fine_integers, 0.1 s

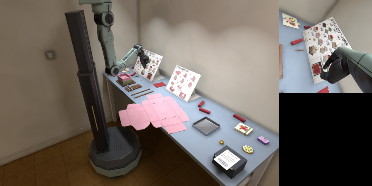R 424 294 176, 15 -10 -98, 48 88 -1, 3, tips 20 40 149, 21 72 151, 8 53 90, -14 48 80. Base. Camera 142 -1343 824, 11 86 -50, 99 -15 -5
42386,29357,17602,7354,28718,-899,331,1958,4011,14896,2105,7239,15054,773,5263,8985,-1367,4837,8005,0,0,0

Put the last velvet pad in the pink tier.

45163,28052,17629,5998,29283,-714,305,1956,3970,14888,2081,7233,15052,764,5265,8994,-1367,4904,7961,23,0,0
